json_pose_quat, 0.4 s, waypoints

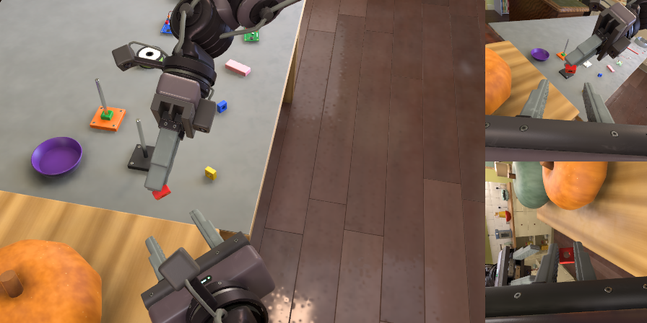R 577 -192 1112, 25 84 -48, 6 -51 -86, 20. L 541 -101 1135, 42 -84 -35, -84 -50 21, 45. Camera 465 203 1626, 1 -64 -77, -100 -1 0
{"right": {"position": [0.577, -0.192, 1.112], "rotation": [0.494, -0.860, 0.039, -0.124], "gripper": 0.020}, "left": {"position": [0.541, -0.101, 1.135], "rotation": [0.355, 0.742, -0.351, 0.448], "gripper": 0.045}}

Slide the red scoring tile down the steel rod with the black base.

{"right": {"position": [0.585, -0.264, 1.094], "rotation": [0.381, -0.904, 0.028, -0.194], "gripper": 0.010}, "left": {"position": [0.517, -0.056, 1.153], "rotation": [0.356, 0.741, -0.351, 0.448]}}
